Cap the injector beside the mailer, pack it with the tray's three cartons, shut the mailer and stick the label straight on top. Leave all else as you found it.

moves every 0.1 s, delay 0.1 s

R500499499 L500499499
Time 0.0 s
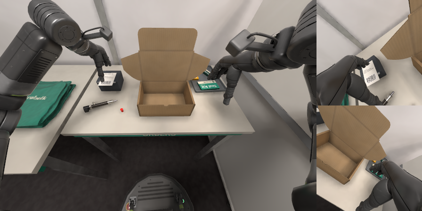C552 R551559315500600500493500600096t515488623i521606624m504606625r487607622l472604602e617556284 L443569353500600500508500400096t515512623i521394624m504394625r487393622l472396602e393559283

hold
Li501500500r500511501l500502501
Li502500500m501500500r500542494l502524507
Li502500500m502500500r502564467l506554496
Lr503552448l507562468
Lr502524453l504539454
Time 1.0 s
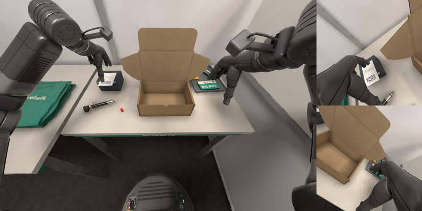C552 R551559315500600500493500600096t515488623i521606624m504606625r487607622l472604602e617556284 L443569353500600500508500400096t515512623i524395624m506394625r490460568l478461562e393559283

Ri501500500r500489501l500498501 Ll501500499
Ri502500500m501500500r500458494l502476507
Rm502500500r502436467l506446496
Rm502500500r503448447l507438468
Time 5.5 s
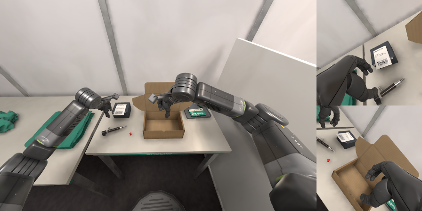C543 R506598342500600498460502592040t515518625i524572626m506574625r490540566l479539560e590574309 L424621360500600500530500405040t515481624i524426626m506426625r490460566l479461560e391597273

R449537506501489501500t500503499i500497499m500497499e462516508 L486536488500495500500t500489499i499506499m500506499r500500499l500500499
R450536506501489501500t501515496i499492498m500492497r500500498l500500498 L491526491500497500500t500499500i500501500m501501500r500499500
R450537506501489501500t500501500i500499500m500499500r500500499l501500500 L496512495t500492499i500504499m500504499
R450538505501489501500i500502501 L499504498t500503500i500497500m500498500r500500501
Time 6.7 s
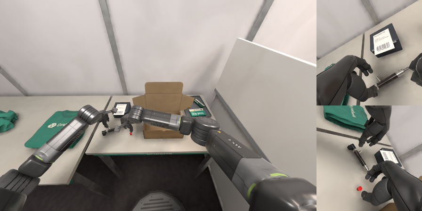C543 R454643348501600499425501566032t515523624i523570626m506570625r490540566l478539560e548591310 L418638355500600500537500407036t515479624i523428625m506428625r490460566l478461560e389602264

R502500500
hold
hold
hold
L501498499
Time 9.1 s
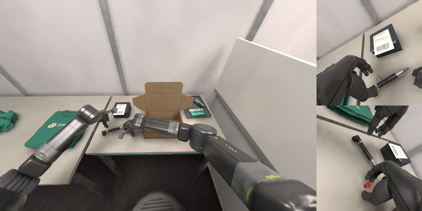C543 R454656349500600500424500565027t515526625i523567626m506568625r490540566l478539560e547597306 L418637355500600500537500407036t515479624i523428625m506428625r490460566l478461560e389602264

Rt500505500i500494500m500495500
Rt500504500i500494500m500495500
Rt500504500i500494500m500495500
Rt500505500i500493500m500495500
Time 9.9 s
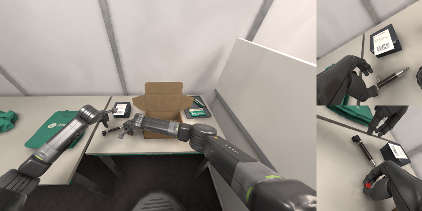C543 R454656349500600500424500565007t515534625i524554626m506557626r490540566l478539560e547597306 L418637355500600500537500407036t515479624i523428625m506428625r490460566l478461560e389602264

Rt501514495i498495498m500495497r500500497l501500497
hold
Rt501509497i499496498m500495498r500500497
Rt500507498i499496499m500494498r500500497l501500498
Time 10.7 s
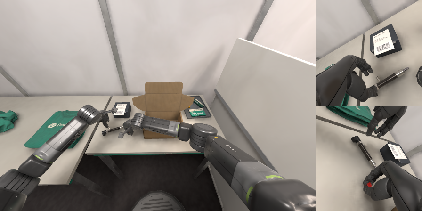C543 R455654349500600500424500565001t516538624i523551625m506557625r490540560l479540555e547597306 L418637355500600500537500407036t515479624i523428625m506428625r490460566l478461560e389602264

R521451511498492504500r500501497l500500498e527477514
R528446515498490504500t500510497i499496498l500501498e532472515
R530442514498489503500t500511496m499493496e530470513
R526438508499487500500t500512496r500501499l500501499e523468512
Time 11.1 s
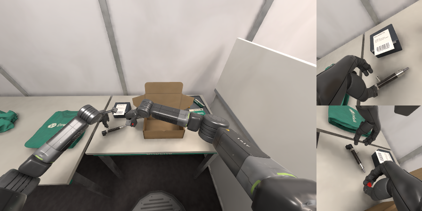C543 R462635353496600498418497557001t516538624i523551625m506557625r490541557l479541552e556589311 L418637355500600500537500407036t515479624i523428625m506428625r490460566l478461560e389602264

R519436500501486498500i499495498m500492496r500501499l500501499e514466511
R511435492502486496500 L503503500
R505437485502487497500 L508509503
R502444483501488498500r499502499 L511516503
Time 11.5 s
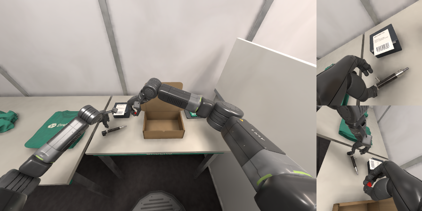C543 R469610353499600499408499540000t516539624i523551625m506557625r490541556l478542551e564576316 L419638356500600500537500407036t515479624i523428625m506428625r490460566l478461560e389603264

R502458486500492499500 L508516502
R501473491500496499500 L504512501
R500487495 L501506500
hold
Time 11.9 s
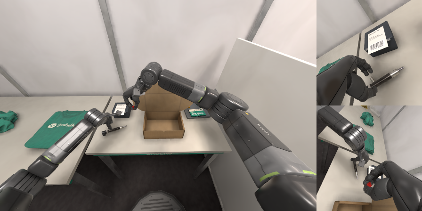C543 R469594348500600500405500531000t516539624i524551625m507557625r490543556l478542551e563567317 L421644357500600500537500407036t515479624i523428625m506428625r490460566l478461560e392605265

hold
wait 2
L501498499
L501505499
L501519499500499500500e501504498
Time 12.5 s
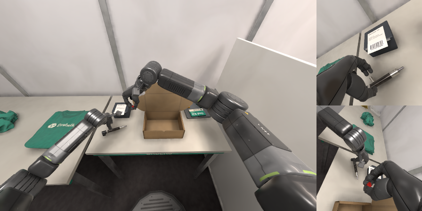C543 R469594348501600500405501531000t516539624i524551625m507557625r490543556l478542551e563567318 L421645357500600500537500407036t515479624i523428625m506428625r490460566l478461560e392606265

L501527499
Rt499512496i499496499 L501526499
L501519500
L501514499
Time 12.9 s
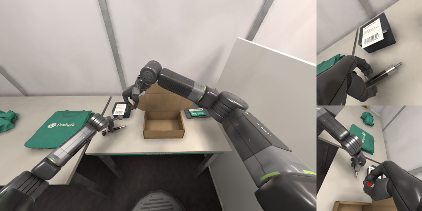C543 R469594348501600500405501531000t516539624i524551625m507557625r490543556l478542551e563567318 L421654357500600500538500407036t515479624i523428625m506428625r490460566l478461560e393607264

L500508499
hold
hold
hold
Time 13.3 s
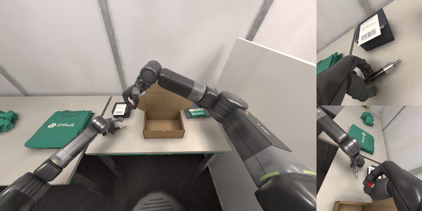C543 R469594348501600500405501531000t516539624i524551625m507557625r490543556l478542551e563566318 L421658357500600500538500407036t515479624i523428625m506428625r490460566l478461560e394609263

L501500499
L501501499
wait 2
L501499499t500496500i500504500m500504500
L501498499
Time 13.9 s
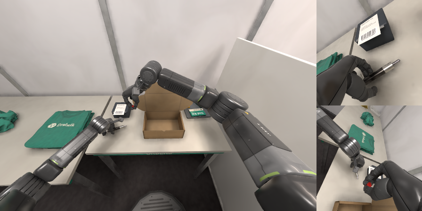C543 R469594348501600500405501531000t516539624i524551625m507557625r490543556l478542551e563567318 L421658357500600500538500407036t515479624i523428625m506428625r490460566l478461560e394609263

L501497499t500496500m500504500
Lt500496500i500504500m500504500
Li500504500m500504500
Lt500497500i500504500m500505500
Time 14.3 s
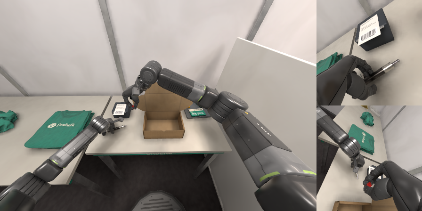C543 R469594348501600500405501531000t516539624i524551625m507557625r490543556l478542551e563567318 L421658357500600500538500407027t515474624i523433625m506432625r490460566l478461560e394609263

Lt500497500i500504500m500505500
Lt500497500i500504500m500505500
Lt500497500i500504500m500505500
Lt500497500i500504500m500505500
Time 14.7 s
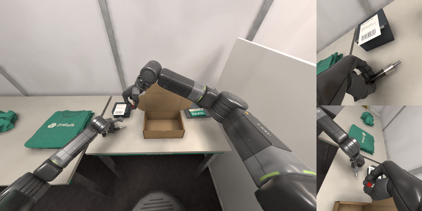C543 R469594348501600500405501531000t516539624i524551625m507557625r490543556l478542551e563567318 L421658357500600500538500407018t515471624i523437625m506438625r490460566l478461560e394609263

Lt500501500i500505500m500502500
Lt500499500i500501500
Lt500490497i499504498m500505497r500500498l501500498
Lt502479494i499507497m500509496r500500497l501500497
Lt502474490i498511495m499512494
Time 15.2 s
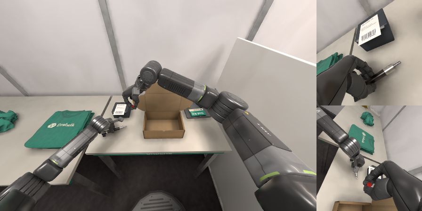C543 R469594348501600500405501531000t516539624i524551625m507557625r490543556l478542551e563567318 L421658357500600500538500407015t515470624i523440625m506440625r490460566l479461559e394609263

Lt502476491i498511496r500500497l501500497
Lt502476491i498512496m499513494r500500497
Ll501500498
Ri499497499m499491496 Lr500500497l500500498
L501497500
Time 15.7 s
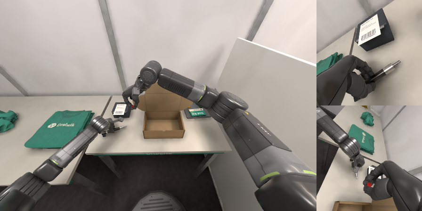C543 R469594348501600500405501531000t516539624i524551625m507557625r490543556l478542551e563567318 L421658357500600500538500407013t515468624i523440625m506441625r490460562l479461555e394609263

L501487499502500498500r500499497l500500498
L502477498504500495500
L504473496507500490500r500499498l500499498
L507476494510500486500
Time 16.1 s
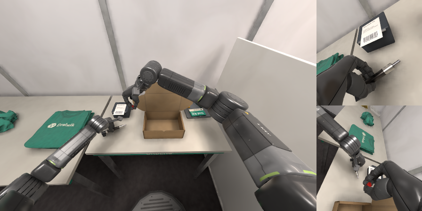C543 R469594348501600500405501531000t516539624i524551626m506557625r490543556l478542551e563567317 L421654356503600502538501407013t515468624i523440625m507441625r490460559l479461553e393608261

L508481493511499484500
L509485493512499484500t503476491r500499499l500499499
L509487493512499483500
L509488493512500484500
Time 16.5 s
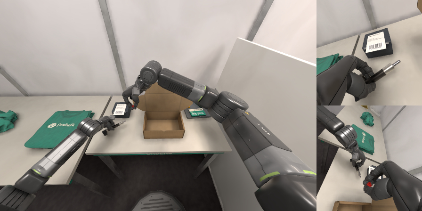C543 R469594348501600500405501531000t516539624i524551626m506557625r490543556l478542551e563567318 L425647355524596517539506408013t515468624i523441625m507441625r490459557l478460552e388608253

L509487494512500483500r499499499l500499499
L509488494511500483500e495500479
L509488494510500483500
L510489493509501482500
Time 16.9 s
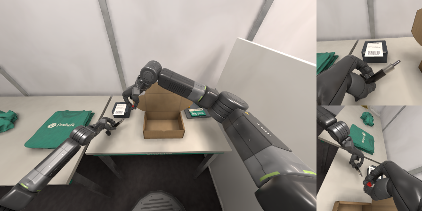C543 R469594348501600500405501531000t516539624i524551626m506557625r490543556l478542551e563567318 L429642353545583531542511410013t515468624i523441625m507441625r490458556l478458551e386609243

L511491493509501482500
L510491494508501482500
L511492495507502481500
L511493495507502481500
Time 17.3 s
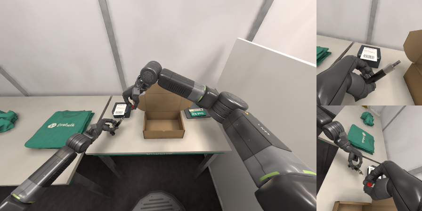C543 R469594348501600500405501531000t516539624i524551626m506557625r490543556l478542551e563567318 L434639351565565540544511411013t515469624i523441625m507441625r490458556l478458551e386611237

L513495495506503481500
R499499499 L513497495505503481500
R490504499 L514498496505503480500
R478511499 L513501496504502481500
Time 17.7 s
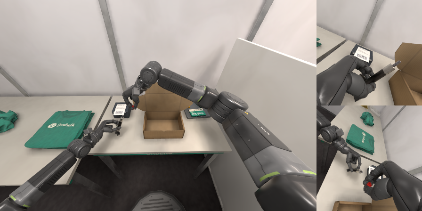C543 R469594348501600500405501531000t516539624i524551626m506557625r490543556l478542551e563567318 L439636350581541542543507410013t515468624i523441625m507441625r490458556l478458551e383608236

R467519499 L512504496504502481500
R462522499e465505498 L510508497504502483500
R463524498e465505497 L507510497503501488500
R467524498e469507495 L505511498502501493500
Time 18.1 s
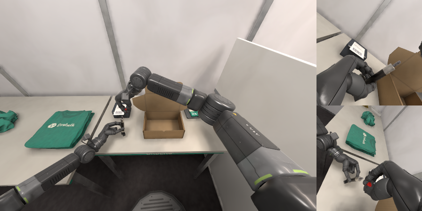C543 R457601349501600499405501531000t516539624i524551626m506557625r490543556l478542551e552569317 L444638349590517541541501409013t515468624i523441625m507441625r490458556l478458551e381603242

R480523498e481506496 L503511498
R492520499e493502498 L502510499
R500512500e500499500 L502506499
L502501499
